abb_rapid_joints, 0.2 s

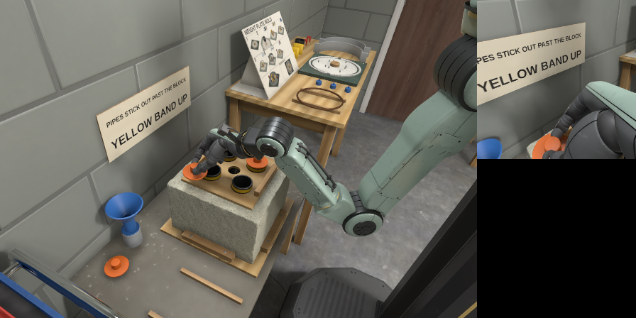R joints -27 9 130 -29 -93 79, 601 163 280, 50 40 -76, 62 -79 -1, 8, tips 20 38 148, 21 75 149, 8 54 76, -14 51 67. Torso joints 528. Base. Camera 242 674 800, 33 -71 -62, -89 -46 6
MoveAbsJ [-26.6,8.9,129.6,-29.0,-92.7,78.7], vmax, fine, tool0;
g_MoveTo 7.6;
Set_thumb [19.6,37.7,147.8];
Set_index [20.8,75.0,149.4];
Set_middle [8.2,53.9,76.0];
Set_ring [-14.2,51.4,67.3];
Set_torso [527.5];
Set_base [0.0,0.0,0.0];

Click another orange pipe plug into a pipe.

MoveAbsJ [-20.4,5.8,133.5,-24.8,-91.6,74.7], vmax, fine, tool0;
g_MoveTo 0.0;
Set_thumb [23.6,68.5,135.4];
Set_index [26.9,44.5,136.7];
Set_middle [8.2,53.7,76.3];
Set_ring [-14.3,51.4,67.2];
Set_base [-0.1,0.0,0.0];
